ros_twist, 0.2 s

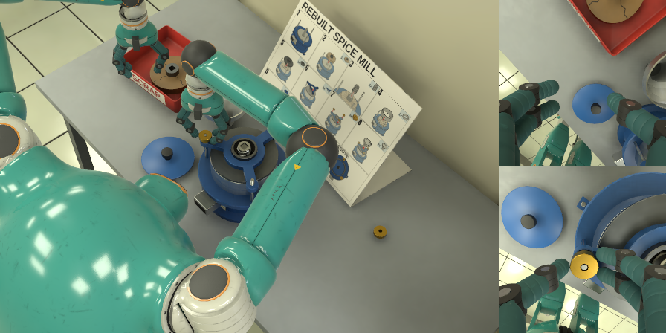R 398 101 172, -1 0 -100, 43 -90 0, 27, tips 0 -22 145, 12 22 146, -12 22 146. L 440 318 203, 0 1 -100, 66 -76 0, 49, tips 0 34 145, 12 -32 147, -12 -32 146. Base. Camera -293 -529 1382, 46 34 -82, 60 -80 1

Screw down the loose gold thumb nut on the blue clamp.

right_twist: {linear: {x: -0.001, y: -0.002, z: 0.001}, angular: {x: 0.02, y: -0.02, z: 2.04}}
right_gripper: {position: 0.030}
right_thumb: {thumb_x: 0.000, thumb_y: 0.000, thumb_z: 0.000}
right_index: {index_x: 0.000, index_y: 0.000, index_z: 0.000}
right_middle: {middle_x: 0.000, middle_y: 0.000, middle_z: 0.000}
left_twist: {linear: {x: 0.000, y: 0.000, z: 0.000}, angular: {x: 0.00, y: 0.00, z: 0.00}}
left_gripper: {position: 0.049}
left_thumb: {thumb_x: 0.000, thumb_y: 0.000, thumb_z: 0.000}
left_index: {index_x: 0.000, index_y: 0.000, index_z: 0.000}
left_middle: {middle_x: 0.000, middle_y: 0.000, middle_z: 0.000}
cmd_vel: {linear: {x: 0.000, y: 0.000}, angular: {z: 0.00}}
